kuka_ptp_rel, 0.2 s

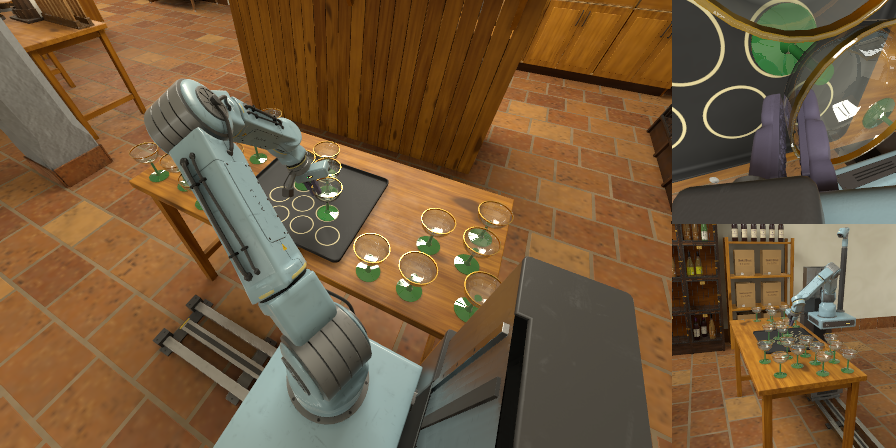R joints 18 51 -45 100 2 55 -10, 345 -417 97, -36 -13 -92, -86 -32 39, 8. Torso joints 462. Base. Camera -23 117 705, 31 -57 -76, -88 -48 0

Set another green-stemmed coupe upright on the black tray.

PTP_REL {A1 0.04, A2 0.01, A3 0.04, A4 0.00, A5 0.05, A6 -0.04, A7 -0.02}
GRIP(27.3)
